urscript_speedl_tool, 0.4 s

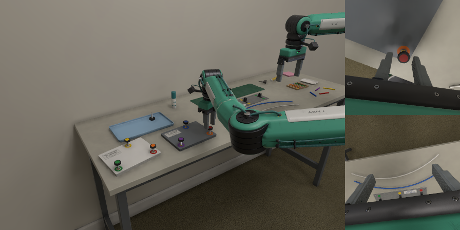R 489 350 1017, 0 100 0, -86 0 -52, 110. L 147 530 933, 0 100 0, 68 0 74, 38. Camera 590, -1 46 89, 100 3 0

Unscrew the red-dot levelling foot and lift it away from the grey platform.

speedl(in_tool([0.000, 0.001, 0.000, 0.00, 0.00, 0.00]), a=5) # right
rq_move(0) # right
speedl(in_tool([0.000, 0.001, 0.041, 0.00, -0.01, 1.16]), a=5) # left
rq_move(179) # left
